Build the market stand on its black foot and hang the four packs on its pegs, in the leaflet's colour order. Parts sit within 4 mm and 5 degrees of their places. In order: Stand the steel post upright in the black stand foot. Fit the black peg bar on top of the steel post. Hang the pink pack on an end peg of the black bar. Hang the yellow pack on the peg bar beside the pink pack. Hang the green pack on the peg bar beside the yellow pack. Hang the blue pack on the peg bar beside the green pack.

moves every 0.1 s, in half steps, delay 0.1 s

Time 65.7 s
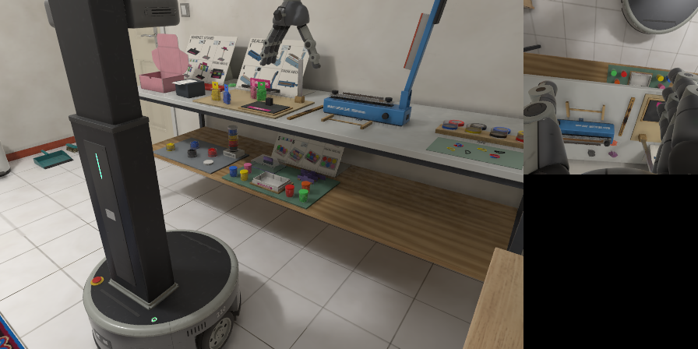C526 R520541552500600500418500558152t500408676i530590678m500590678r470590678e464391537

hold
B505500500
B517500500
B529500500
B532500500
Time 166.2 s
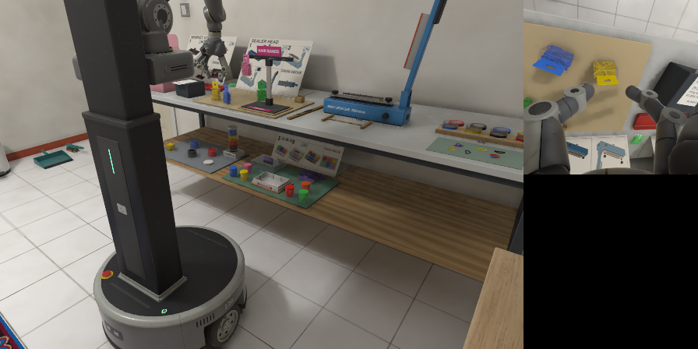C526 R440577684490599514416484552046t500464676i530627655m500533678r470626655e444437607

R499522498
R499516498
hold
hold
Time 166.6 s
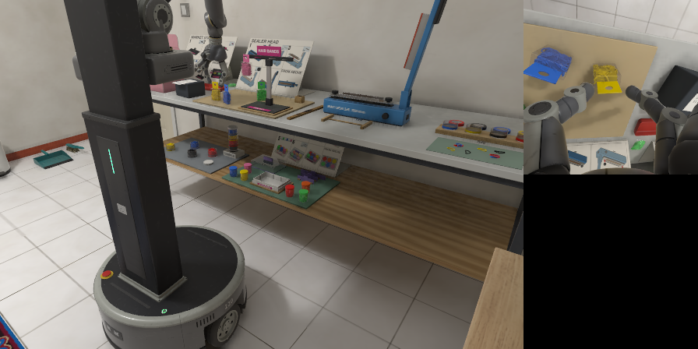C526 R440582684490598514416484552046t500464676i530627655m500533678r470626655e444439609

hold
hold
Rt500508500m500495500
hold
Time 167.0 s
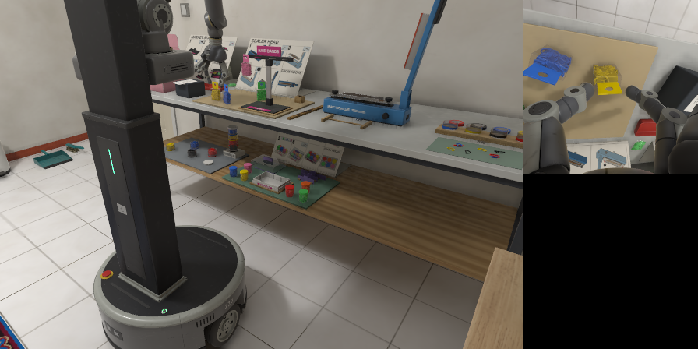C526 R440582684490598514416484552045t500464676i530627655m500533678r470626655e444439609

R500500500m500495500
Rt500503500m500495500
Rt500502500m500495500
Rt500502500m500495500
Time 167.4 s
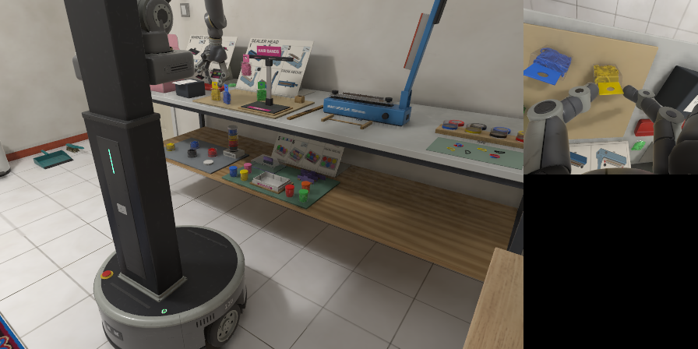C526 R440582684490598514416484552034t500470676i530627655m500527678r470626655e444439609

Rt500504499m500494499
Rt500505499m500493499
Rt500506498m500492498
hold
Rt500507498
hold
R500496500
R500476500
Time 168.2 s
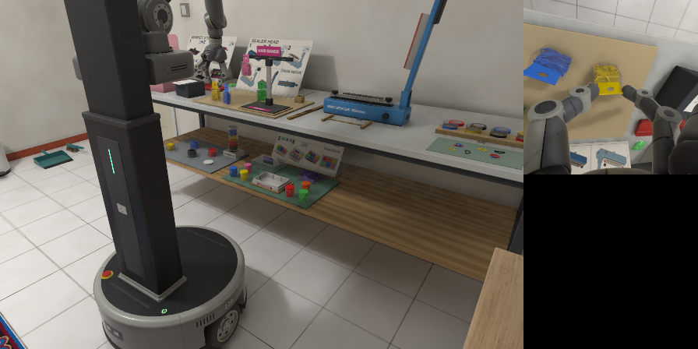C526 R440582684490598514416484552032t500471676i530627655m500526679r470626655e444439609

R501450497
R507418491502502499500
R516398481500504500500
R530398461498504501500
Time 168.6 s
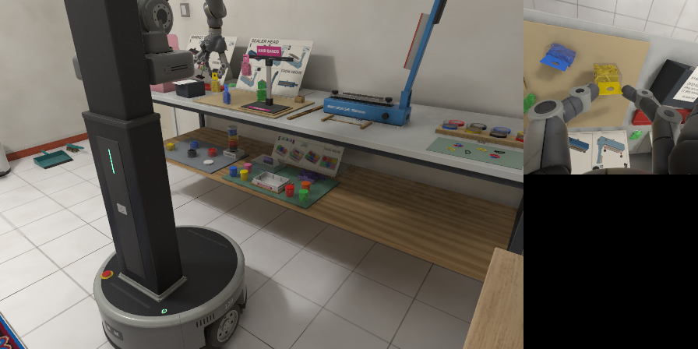C526 R441565682491598515417484553032t500471676i530627655m500526679r470626655e441430599

R546408442498506501500
R559432424501506502500
R569452412501506502500
R575464405498506501500
